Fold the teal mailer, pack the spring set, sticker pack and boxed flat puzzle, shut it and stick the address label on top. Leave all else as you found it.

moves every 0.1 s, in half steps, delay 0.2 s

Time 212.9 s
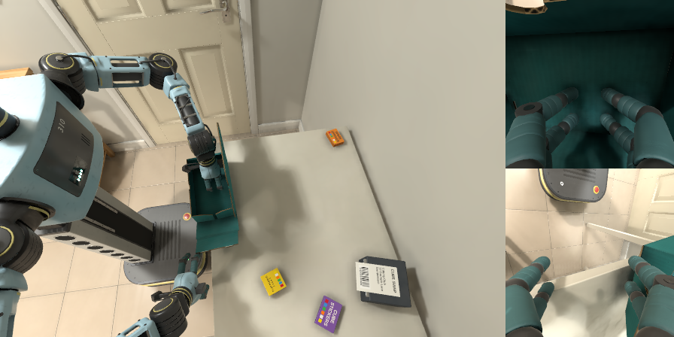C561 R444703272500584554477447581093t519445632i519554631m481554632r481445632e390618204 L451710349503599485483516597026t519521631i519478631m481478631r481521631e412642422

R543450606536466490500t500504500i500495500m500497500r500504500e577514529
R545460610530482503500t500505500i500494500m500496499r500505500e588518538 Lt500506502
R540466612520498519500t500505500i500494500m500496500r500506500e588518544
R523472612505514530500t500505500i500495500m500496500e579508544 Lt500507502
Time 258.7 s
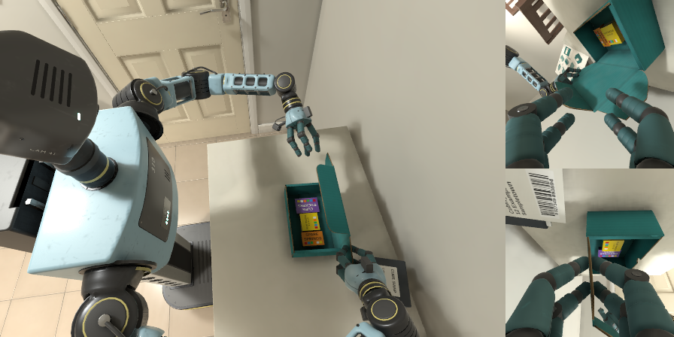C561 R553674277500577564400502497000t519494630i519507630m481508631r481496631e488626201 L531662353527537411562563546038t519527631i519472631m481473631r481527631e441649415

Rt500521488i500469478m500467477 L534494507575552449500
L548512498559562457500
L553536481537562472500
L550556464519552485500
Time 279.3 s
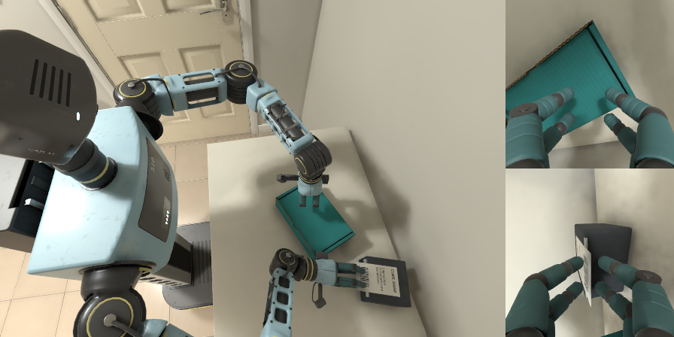C561 R562696266596526488474597503015t518486631i519517631m481514631r481484631e491639211 L532682325509600501510498600035t519525631i519474631m481474631r481526631e481624386

Rt500505500i500496500m500494500r500505500 L505498513500530503500t500495500i500505500m500505500r500495500
Rt500505500i500494500m500495500r500505500 L506498511502530504500t500495500i500505500m500505500r500495500
Rt500503500i500494500r500505500 L505500510503530503500t500495500i500505500m500505500r500495500
Rt500500499i500495500m500499499r500505500 L505500510503530503500t500495500i500505500m500505500r500495500
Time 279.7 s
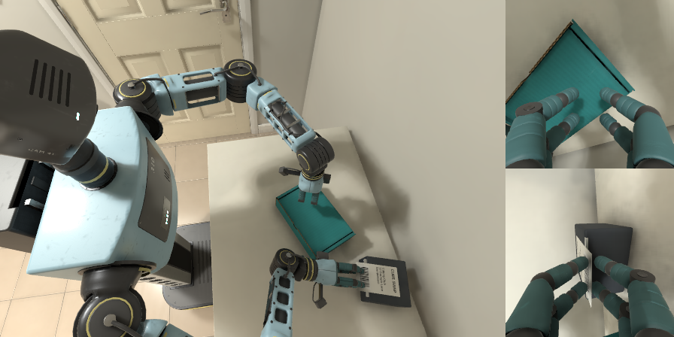C561 R562696266596526488474597503005t518492631i519513631m481507632r481490631e491639211 L533682327508600499527498596023t519519631i519480631m481480631r481520631e481624387

Ri500494500r500501500 L506500511501530501500t500495500i500505500m500505500r500495500
R499496501t500506498i500495498m500491497r500505498 L506498511500530503500t500495500i500505500m500505500r500495500
R497482500t500510497i500491495m500486494r500511495 L506498511500530503500t500495500i500505500m500505500r500495500
R496462502t500513495i500486492m500482491r500516492 L505498510502530504500t500495500i500505500m500505500r500495500
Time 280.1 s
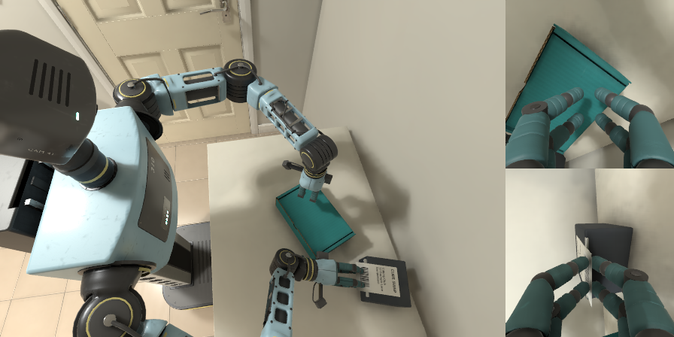C561 R562696266596526488474597503000t518492631i519507632m481507632r481492632e491639211 L534682328506600499543498590011t519513631i519486631m481486631r481515631e481624387

R492438500500500503500i500486492r500516492 L505498510503530503500t500495500i500505500m500505500r500495500
R486420503500498506500 L505498510501530501500t500495500i500505500m500505500r500495500
R476410513502492507500r500516491 L503498511501530501500i500505500m500505500r500495500
R466414531500484508500e496454472 L503498511500530503500t500498499i500503499m500502499r500498499e504490498
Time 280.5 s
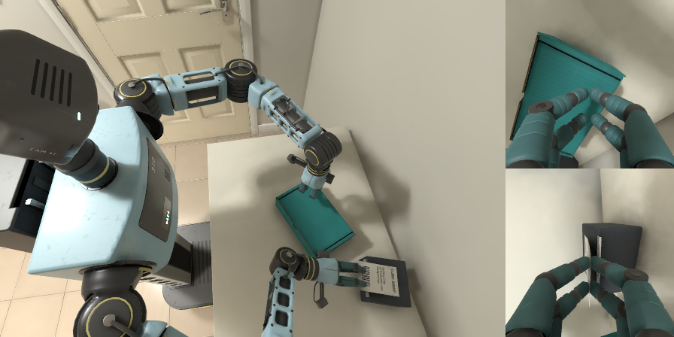C561 R562690266596527488473596503000t518495631i519506631m481505631r481493631e490637210 L535682330504600499558498582000t519506631i519491631m481491631r481509631e481623387

R452438557502472507500e499464480 L506498511502530504500t500495498i500507497m500506498r500495498e503492494
R439466577500460506500 L506498511502530504500r500495498e504494493
R431490591499452504500 L506498511501530501500r500495498e504500493
R427498599499448501500 L505498510501530501500m500505498e503500494
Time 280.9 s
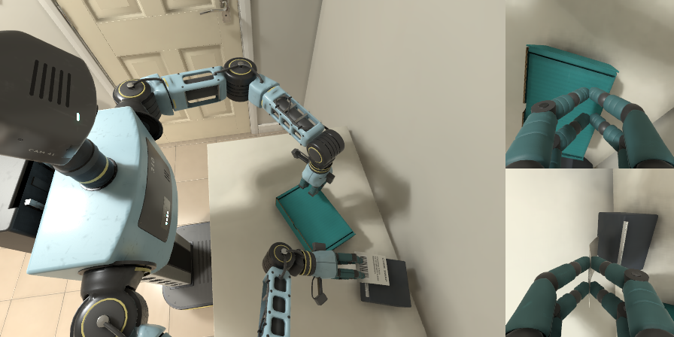C561 R556677271595531498469595501000t518495631i519506630m481505631r481494631e490630204 L536682332502600499571499570000t519505631i519493632m481494631r481507631e481622387

R424502601499446501500 L505498510501530501500e503498494
R424502601500446503500 L505498510501530501500t500497498e504498493
R427502601500446503500 Li500506497e501500496
R429502596500448503500 L499500504501512501500m500504498
